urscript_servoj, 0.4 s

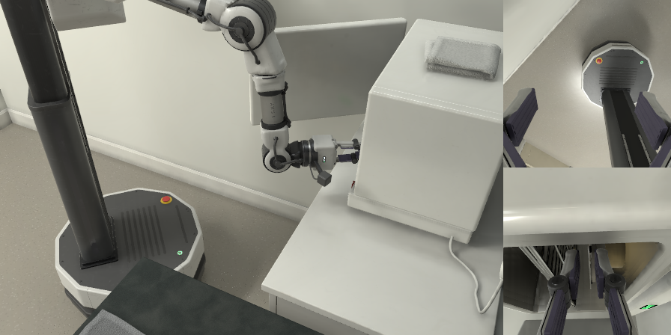R joints 81 37 75 -21 85 98, 619 -597 940, 97 -26 0, 0 0 -100, 16. L joints 142 0 126 0 -16 0, 447 247 1086, 0 0 -100, 0 -100 0, 96. Torso joints 810. Camera 92 -1403 1642, 22 75 -63, 95 -30 -2
servoj([1.4186, 0.6422, 1.3121, -0.3733, 1.4846, 1.7076]) # right
rq_move(214) # right
servoj([2.4710, 0.0009, 2.1941, -0.0040, -0.2743, 0.0034]) # left
rq_move(0) # left
set_torso([0.810])

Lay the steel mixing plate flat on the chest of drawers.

servoj([1.4033, 0.6259, 1.2506, -0.3558, 1.4371, 1.7285]) # right
servoj([2.4715, 0.0010, 2.1951, -0.0042, -0.2738, 0.0037]) # left
